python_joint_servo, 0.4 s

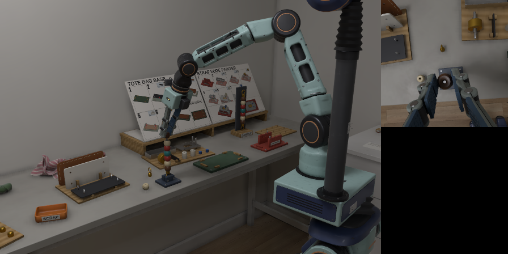R joints 18 25 54 102 -42 48 -127, 553 201 216, 38 3 -93, 4 -100 -1, 25. Torso joints 329. Base. Camera -505 1171 677, 66 -69 -30, -72 -69 -1
arm.servo_j([0.307, 0.443, 0.943, 1.788, -0.731, 0.840, -2.219])
arm.gripper.move(0.025)
torso.move(0.329)
base.move(0.000, 0.000, 0.000)

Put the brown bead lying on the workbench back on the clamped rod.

arm.servo_j([0.296, 0.454, 0.927, 1.803, -0.751, 0.819, -2.201])
arm.gripper.move(0.020)
